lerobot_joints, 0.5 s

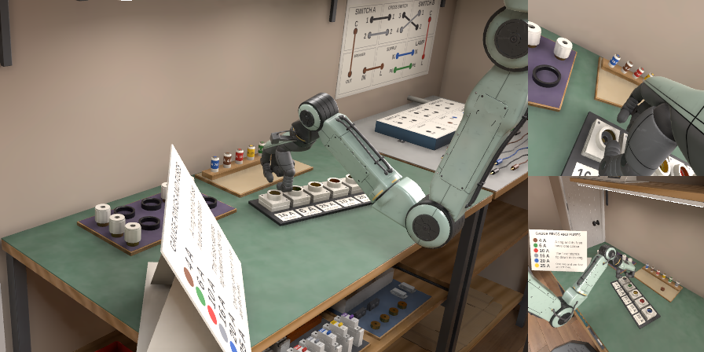R joints 4 8 117 -17 -91 23, 588 -78 62, 0 0 -100, 84 -54 0, 20, tips 22 29 129, 23 84 130, 8 52 90, -13 49 80. Torso joints 664. Base. Camera -130 1282 723, 45 -81 -38, -86 -51 8
{"j1.pos": 4.0, "j2.pos": 7.6, "j3.pos": 116.7, "j4.pos": -16.9, "j5.pos": -90.8, "j6.pos": 23.4, "grip.pos": 17, "thumb_x.pos": 22.5, "thumb_y.pos": 29.0, "thumb_z.pos": 128.5, "index_x.pos": 22.6, "index_y.pos": 83.5, "index_z.pos": 130.5, "middle_x.pos": 8.2, "middle_y.pos": 52.3, "middle_z.pos": 89.6, "ring_x.pos": -13.2, "ring_y.pos": 48.7, "ring_z.pos": 79.7, "t1.pos": 664.1, "forward.pos": 0.0, "left.pos": 0.0, "turn_left.pos": 0.0}

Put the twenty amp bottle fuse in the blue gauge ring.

{"j1.pos": 5.4, "j2.pos": 20.4, "j3.pos": 108.1, "j4.pos": -16.2, "j5.pos": -94.7, "j6.pos": 21.1, "grip.pos": 17, "thumb_x.pos": 22.5, "thumb_y.pos": 28.9, "thumb_z.pos": 128.5, "index_x.pos": 22.3, "index_y.pos": 83.7, "index_z.pos": 130.5, "middle_x.pos": 8.2, "middle_y.pos": 52.0, "middle_z.pos": 89.7, "ring_x.pos": -13.2, "ring_y.pos": 48.8, "ring_z.pos": 80.0, "t1.pos": 664.0, "forward.pos": 0.0, "left.pos": 0.0, "turn_left.pos": 0.0}
